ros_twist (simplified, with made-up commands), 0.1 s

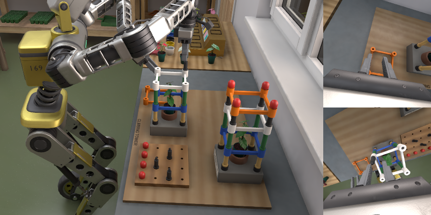R 488 -104 322, 2 1 -100, -31 -95 -1, 30. L 407 128 147, 66 -12 -74, -18 -98 0, 30. Base. Camera 221 -1229 854, 13 82 -56, 99 -14 3

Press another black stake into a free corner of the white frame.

right_twist: {linear: {x: -0.112, y: -0.153, z: -0.013}, angular: {x: -0.02, y: 0.06, z: 0.00}}
right_gripper: {position: 0.030}
left_twist: {linear: {x: 0.000, y: 0.000, z: 0.000}, angular: {x: 0.00, y: 0.00, z: 0.00}}
left_gripper: {position: 0.030}
cmd_vel: {linear: {x: 0.000, y: 0.000}, angular: {z: 0.00}}
